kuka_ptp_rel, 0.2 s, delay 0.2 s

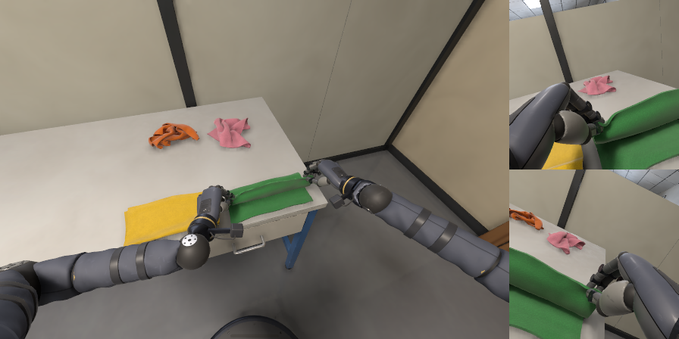R joints 27 55 -49 107 23 -19 50, 568 -180 891, 38 41 -83, 83 25 50, 0, tips 17 46 121, 20 58 125, 4 55 125, -12 51 121, -27 54 109. L joints 34 42 -79 124 -31 -70 112, 489 76 891, 56 -35 -75, -83 -25 -50, 0, tips 15 -41 125, 22 -49 125, 4 -49 126, -12 -47 121, -28 -49 109. Torso joints 713. Base. Head 0 48. Camera 129 0 1423, 67 0 -74, 0 -100 0

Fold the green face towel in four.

R: PTP_REL {A1 -5.31, A2 -1.89, A3 3.69, A4 -1.46, A5 -4.07, A6 3.72, A7 -0.29}
L: PTP_REL {A1 -2.53, A2 -1.03, A3 -1.07, A4 -2.47, A5 -5.67, A6 0.38, A7 2.39}
L: GRIP(0.2)
